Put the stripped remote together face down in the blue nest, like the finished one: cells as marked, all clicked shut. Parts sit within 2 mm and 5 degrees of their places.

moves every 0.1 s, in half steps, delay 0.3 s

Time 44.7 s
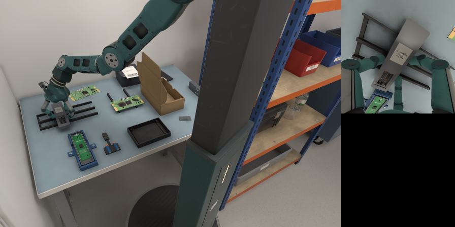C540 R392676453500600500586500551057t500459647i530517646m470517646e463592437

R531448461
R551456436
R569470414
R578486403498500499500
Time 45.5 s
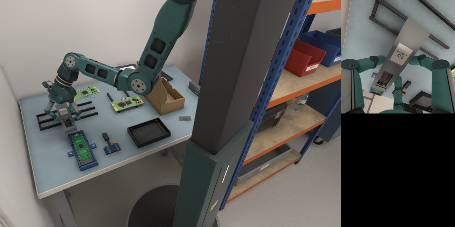C540 R408662432500600500586500551057t500459647i530517646m470518646e485607424

R556516430i497496499m504496499
R538522453i497496499m504496499
R520524475i497496499m504496498
R508518491i497496499m504496498
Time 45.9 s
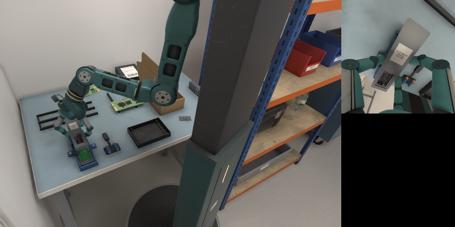C540 R424664413500600500586500551057t500459647i530517646m470518646e503611416

R503508497i497496499m504496498
R498502499i497496499m503496499
Ri497496499m503496499
R500500500i497496499m503496499
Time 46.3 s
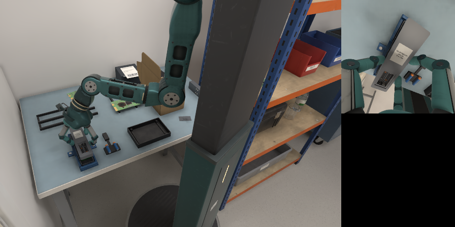C540 R428668408500600500586500551057t500459647i530518646m470517646e509612415

Ri497496498m503496498
Ri497496498m503495498
Ri497496499m503495499
Ri497496499m503495499
Ri497496499m503495499
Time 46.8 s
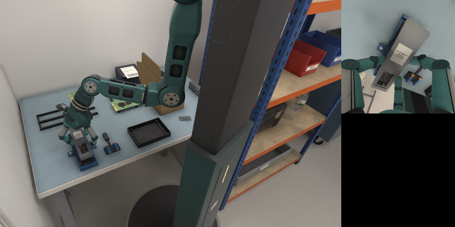C540 R428668407500600500586500551058t500459647i530518646m470518646e509612415

R500500500i497496499m503495499
R500510500i497496499m503495499
R497518500502500501500i497496499m503495499
R497522500i497496499m503495499
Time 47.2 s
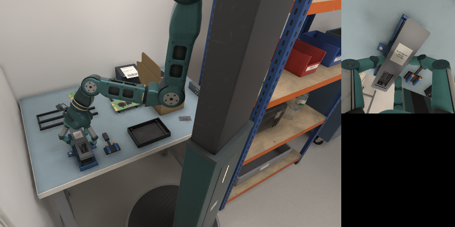C540 R428668407500600500586500551058t500460647i530518646m470518646e509612415

R500520500i497496499m503495499
R501516498i498495499m503495498
R500512500i498495499m503495498
R500506500i498495499m503495498
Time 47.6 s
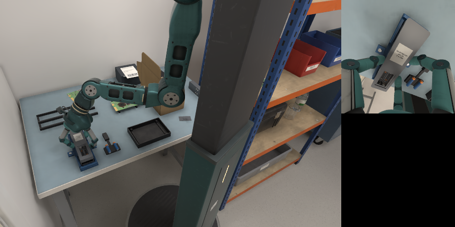C540 R428672408500600501586500551058t500460647i530518646m470518646e509612415

R500502500i498495499m502495499
Ri498495499m502495499
Ri498495499m502495499
Ri498495499m502495499
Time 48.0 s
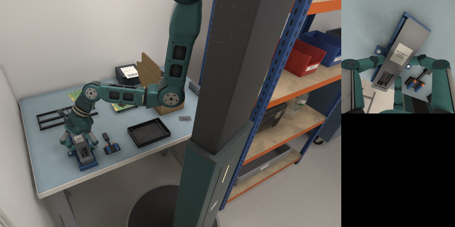C540 R428674407500600501586500551058t500459647i530518646m470518646e509612415

Ri498495499m502495499
Ri498495499m502495499
Ri498495499m502495499
Rt500506498i499496499m502496499
Rt500502500i500499500m501499500
Rt500500501i500500501m500500501
Rt500499502i501501502m499501502
Rt500498503i502501504m498501504
Rt500498504i502501505m498501505
Rt500497505i503502505m497502505
Ri502501503
Rt500499501i502501501m497502502
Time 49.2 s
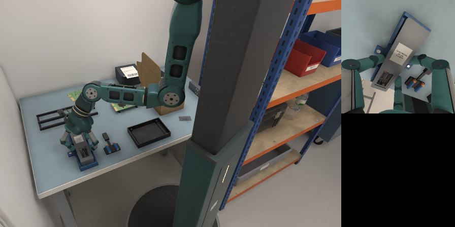C540 R428674407500600500586500551063t500457650i533519649m468519649e509612415

R500498500
R500494500
R500486500
R500480500t500501500i501501500m498501500
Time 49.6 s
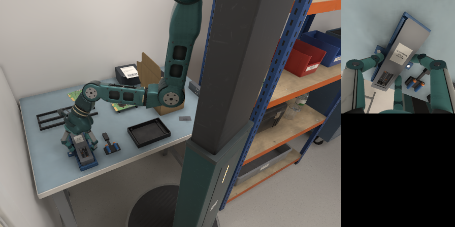C540 R428674407500600500586500551067t500454653i535520652m466519652e509612415

R502480501i502501500
R500482500i502501500m498501500
R500488500i502501500
R498492499
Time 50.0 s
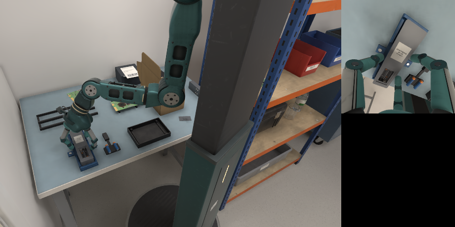C540 R428671407500600501586500551070t500455653i536521652m463521653e509612415

hold
R500500500
hold
hold
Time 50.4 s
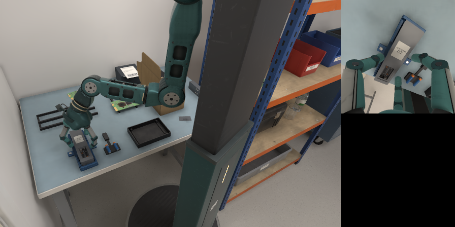C540 R428668407500600501586500551072t500455653i538522652m462522653e509612415

Rt500503496i498499496m502499496
R497500500t500508490i493496489m507496489
R496502502t500511486i490494485m510494484
R496504502t500511488i491495488m509495488
R496506502t500509492i491495493m509495493
R496508502t500506497i492495498m508495498
R496512502i495497499m505497499
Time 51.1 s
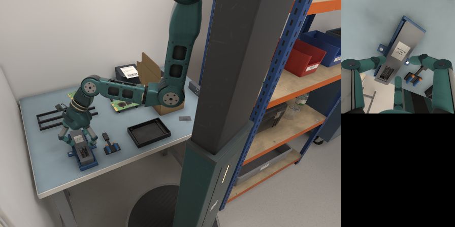C540 R427669408500600501586500551056t500463644i531518643m469518643e509612415

R494514501t500503500i496498500m504498500
R496512502t500505500
R499510502t500501498i495497498m505497498
R500508500t500506495i487493492m513493492
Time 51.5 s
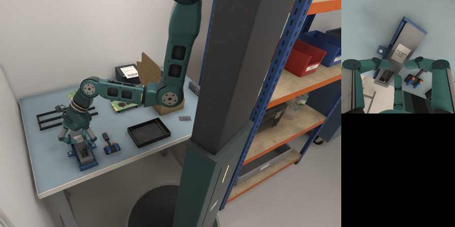C540 R427671408500600500586500551035t500472637i521512636m479512636e508612415

R500508500t500501499i498499499m502499499
R500510500t500508498i493496496m507496496
R500512500t500500503i507504505m493504505
R500512500t500499502
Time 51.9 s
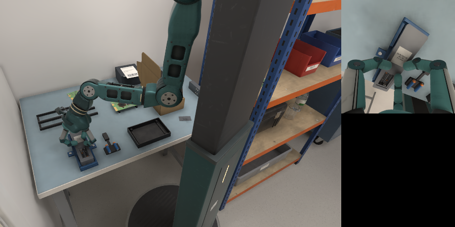C540 R426673408500600500586500551024t500476635i516509634m484509634e507612415

R503514500t500496504m493504504
R504518501t500495504i506504504m493504504
R504522501t500494505i507504504m492505505
Rt500493505i508504504m491505505
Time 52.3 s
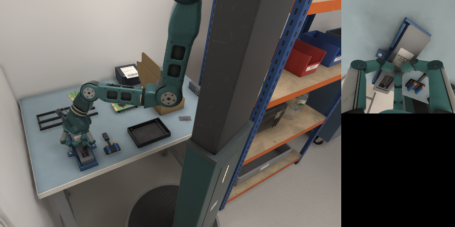C540 R426674408499600500586501551018t500481633i514508633m486508633e507611415

Rt500492506i508505505m490506506
Ri509505506m490506507
Rt500491507i509505506m489506507
Rt500490507i509505506m489506507
Rt500490507i509505507m489506508
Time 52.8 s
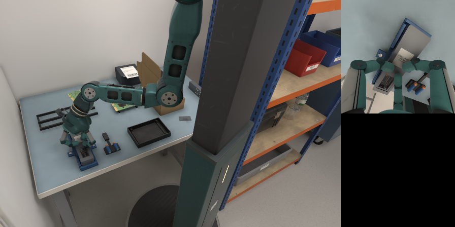C540 R425674408498600500586501551021t500481634i517510634m484509633e507611415

Rt500489508m489506509
R506526499i509505507m489506509
R506530499t500489507m489506508
hold
Rt500489507m489507508
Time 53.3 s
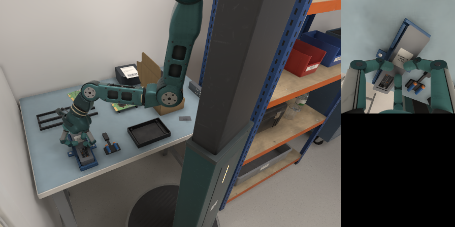C540 R425674408498600500586502551026t500479636i519511636m482511635e507611415

hold
Ri508505507m488507508
Rt500489507
hold
R506526499t500494504i504503504m493504505
R506508499t500502499i496497498m504498499
R511484499t500508495i489494493m510494494
R542464498t500512492i485491489m515491489
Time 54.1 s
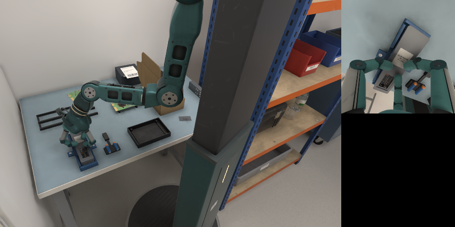C540 R425674408498600500586502551027t500478636i519511636m481511636e507611415

R578454499t500499501i503502502m498501502
R609474498
R597494498
R547504499m495503502
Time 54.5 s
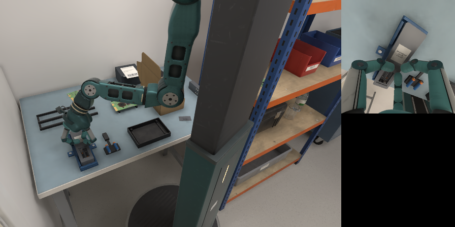C540 R429670408500600500586500551010t500484632i510506631m489506631e511612415

hold
hold
hold
hold
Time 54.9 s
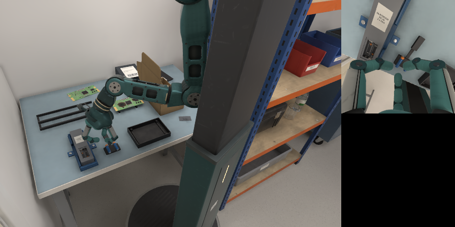C540 R447667408499600501586501551025t500479636i518511636m482510637e528610415

hold
R513500500
R523504500
R527518498
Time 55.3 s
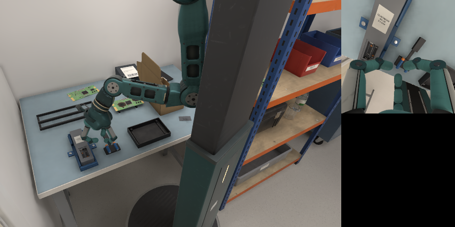C540 R446667408500600501586500551027t500479636i519511637m481511636e528610415

R524528499
R518522499
R507510501
hold
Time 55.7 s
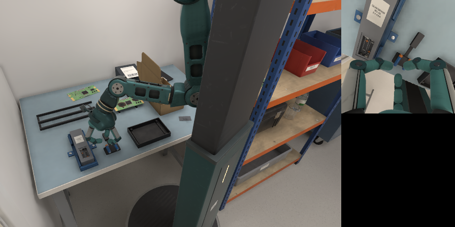C540 R450669408500600501586500551027t500479636i519511637m481511636e532610415

hold
hold
hold
hold
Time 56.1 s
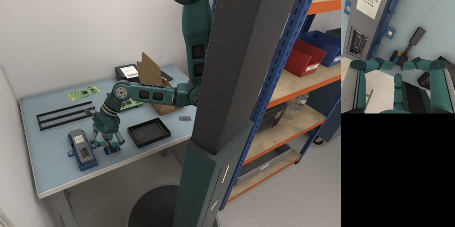C540 R453672408500600501586500551027t500479636i519511637m481511636e534609415

R498512499498500499500
R497524500
R497530500
R498530499
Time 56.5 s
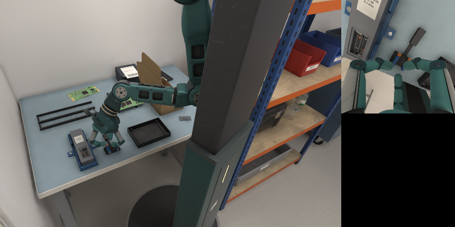C540 R452672407500600500586500551027t500479636i519511637m481511636e534609415

R500524500
R500516500499502502500
R500508500
hold
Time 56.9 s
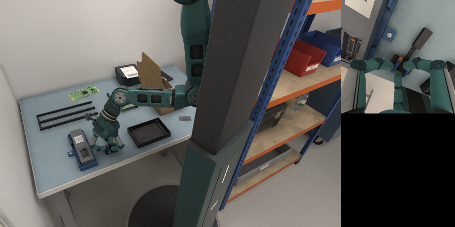C540 R452678407501600500586500551027t500479636i519511637m481511636e532609415

hold
Rt500503500i497499500m502499500
Rt500506500i496497500m504498500
hold
Rt500504500i495497500m504498500
Rt500504500i495497500m504497500
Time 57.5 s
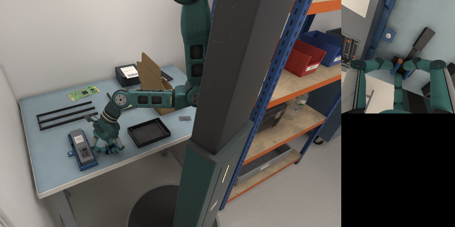C540 R452680407500600499586500550026t500479636i518511637m482511636e532609415

Rt500498500m504498500
Rt500498500i496498500m504497500
Rt500501499i498499498m501499499
Rt500505498i496498497m503498497
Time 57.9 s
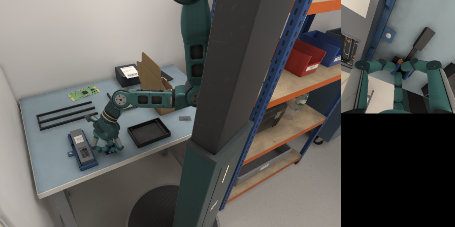C540 R452680407500600499586500550015t500485637i513507637m486508637e532609415

Rm503498497
Ri496498497
hold
hold
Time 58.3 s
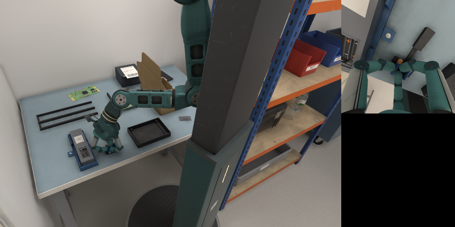C540 R452680407500600499586500551011t500484637i511506636m489507636e532609415

R500488500
R498474499
R493454497
R482442488
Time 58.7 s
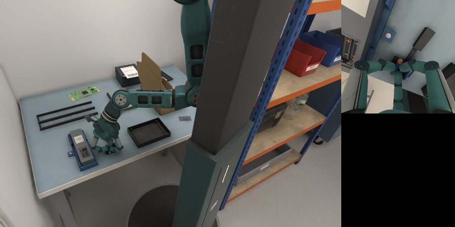C540 R452680407500600499586500550011t500484637i511506636m489507636e532609415

R454448474
R429464461500498500500
R423482456
R432498461
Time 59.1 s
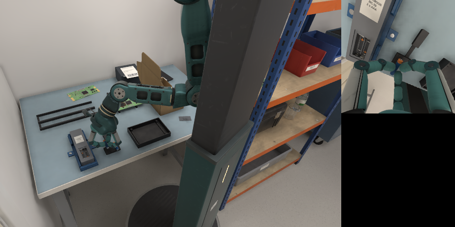C540 R450671406500600499586501550011t500484637i511506636m489507636e531610415

R453510472
R474514484500500500500
R492510494
R498506499
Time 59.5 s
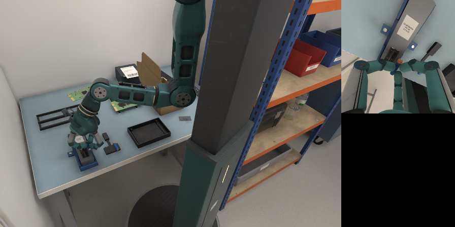C540 R435666398500600500586500551011t500484637i511506636m489507636e516612416

hold
hold
hold
hold
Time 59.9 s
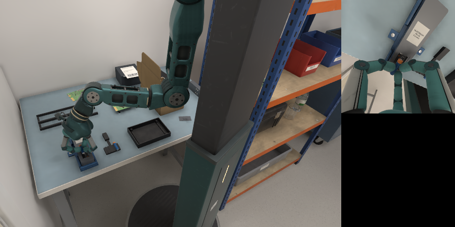C540 R432669395500600500586500551011t500484637i511506636m489507636e512612415

hold
R502510501500502500500
R502520501500504500500
R500520500t500505497i496499497m503499498
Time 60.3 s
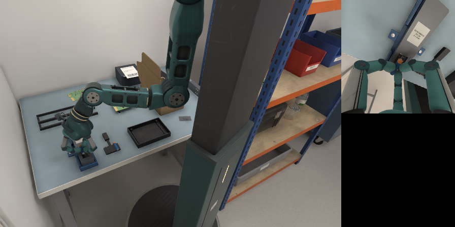C540 R431669395500600500586500551011t500484637i511506636m489507636e512612415

R500516500
hold
R500504500
hold
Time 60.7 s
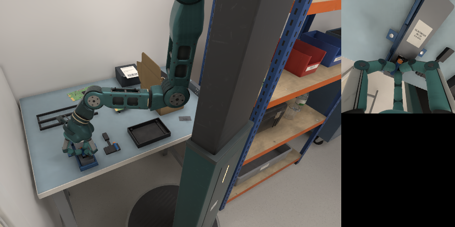C540 R432673396500600500587500550011t500484637i511506636m489507636e512612415

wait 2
Rt500503499i498499499m502500499
Rt500501500i499500500m501500500
Rt500499500i501501500m499501500
Rt500498500i502501500m498501500
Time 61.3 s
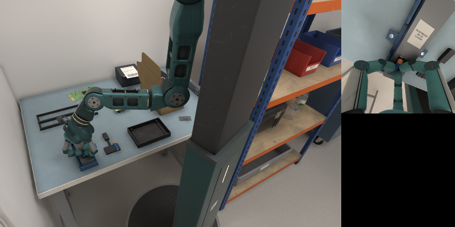C540 R432673396500600500587500550011t500484637i511506636m489507636e512612415

Rt500497500i503502500m497502500
Ri504502500m496502500
Rt500499500i504502500
hold
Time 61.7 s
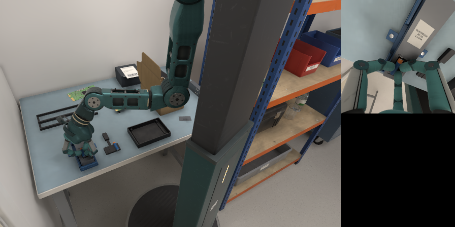C540 R432673396500600500587500550013t500483637i511507637m488507636e512612415

hold
hold
R500498500
R498492499500498500500
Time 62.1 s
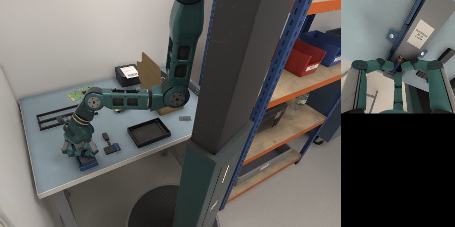C540 R432673396500600500587500550020t500481637i516509637m484509636e512612415

R493492497500496500500
R486496492
R486502492
R491504495
R498506499
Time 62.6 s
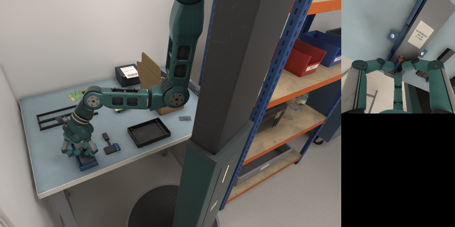C540 R431672395500600500586500551021t500481637i516509637m484509636e511612415

R502506501
R502508501
R500510500
R501512498
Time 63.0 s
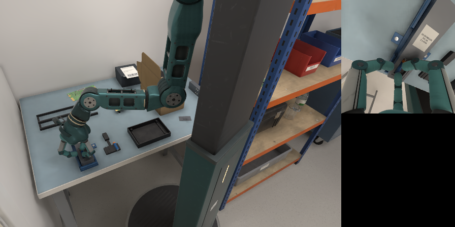C540 R429673394500600500586500551021t500481637i516509637m484509636e509612415

R501514498
R500516500m500500501
R500516500
R503516500m500500502
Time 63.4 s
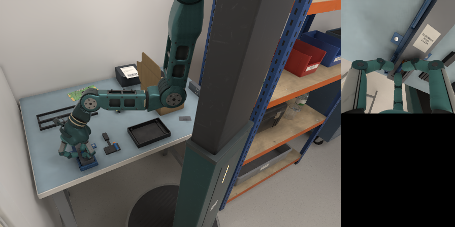C540 R429674394500600500586500551021t500481637i516509636m484509636e509612415

Ri501500502
hold
Ri501500503m499500503
hold
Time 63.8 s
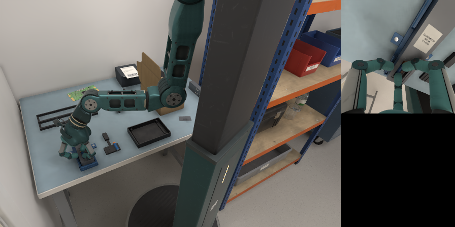C540 R429675394499600499586501551020t500481637i516509635m484509635e509612415

hold
R502494501t500498499i504502503m496502503
R504474501501494498500i505503503m495503503
R507466503500472500500t500498500i504502501m496502501
R515470510500450500500i501500499m499500499
R520478513500436500500
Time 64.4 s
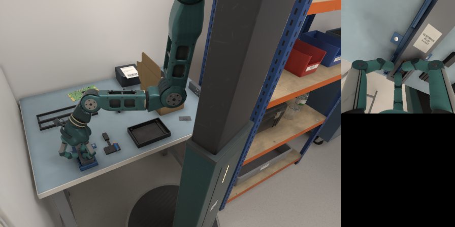C540 R429674394500600500586500551022t500481637i516509637m484509637e509612415

R520486511500428500500
R515494510500426500500
R514496508501426498500
R514498508501426498500
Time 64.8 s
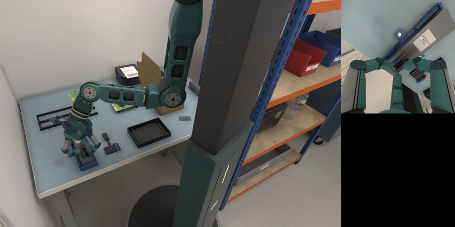C540 R432668396500600500565500576028t500479637i519511637m481511637e509612415

R515498510498428499500
R514498511498428499500
R511500512499428502500
R507502508501430511500
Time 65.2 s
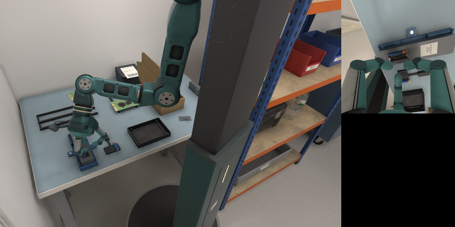C540 R436667398500600501514499599027t500479637i519511637m481511637e504611415

R501504506502434522500
R495500503508438532500
R492496504512440536500
R496494505517440537500
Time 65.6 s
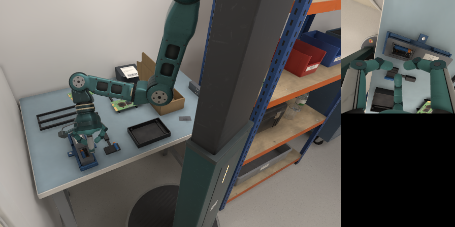C540 R438667400496600500461499592027t500479637i519511637m481511637e499611416

R496492505520438536500
R498490506522436530500
R499490507523436526500
R501492508524436522500
